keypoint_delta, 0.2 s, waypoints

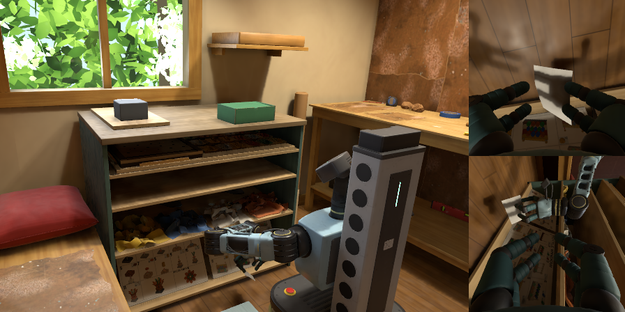R 319 875 1501, -99 14 -1, -14 -99 0, 21, tips 19 -18 131, 19 19 131, -19 19 131, -19 -19 131. L 107 1017 1452, 0 100 0, -95 0 -32, 44, tips 19 30 114, 19 -30 114, -19 -30 114, -19 30 114. Base. Camera 1180, 1 29 96, 100 -4 0

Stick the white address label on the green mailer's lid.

R500500500501504500499495500t500500500i500501500m500500500r500500500 L508468504492500514507500486t500502500i500500500m500500500r500500500
